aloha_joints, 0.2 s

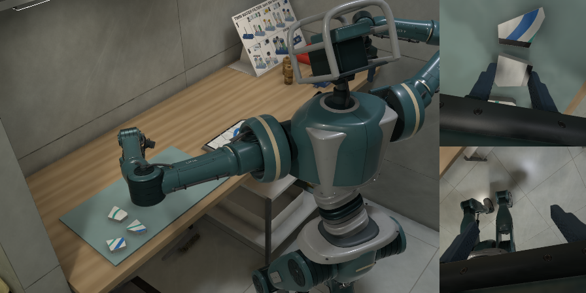R joints 147 65 -114 129 -55 99 -119, 292 -253 265, 0 0 -100, 0 -100 0, 110. L joints 67 99 -77 106 -89 80 -58, 320 523 53, 0 0 -100, -90 -43 0, 49. Torso joints 363. Base. Camera -832 646 1033, 76 -27 -59, -37 -93 -6
[1.168, 1.731, -1.342, 1.849, -1.561, 1.388, -1.005, 0.44, 2.568, 1.141, -1.992, 2.248, -0.956, 1.722, -2.074, 1.00, 0.363, 0.000, 0.000, 0.000]

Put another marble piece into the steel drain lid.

[1.168, 1.668, -1.301, 1.935, -1.586, 1.435, -0.856, 0.38, 2.568, 1.141, -1.993, 2.247, -0.956, 1.722, -2.074, 1.00, 0.363, 0.000, 0.000, 0.000]
